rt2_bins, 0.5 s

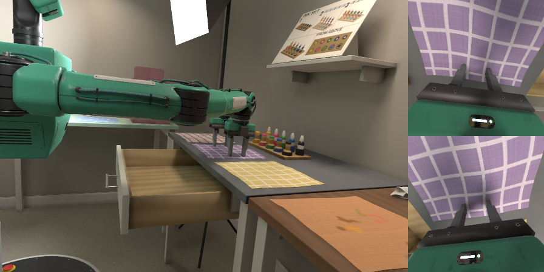R 757 -37 814, -1 0 -100, 100 -5 -1, 47. L 766 146 814, 0 0 -100, -100 6 0, 47. Base. Camera 281 -927 1040, 35 92 -17, 94 -34 8

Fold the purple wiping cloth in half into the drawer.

0 128 127 126 128 128 128 155 128 127 126 128 128 128 145 128 128 128
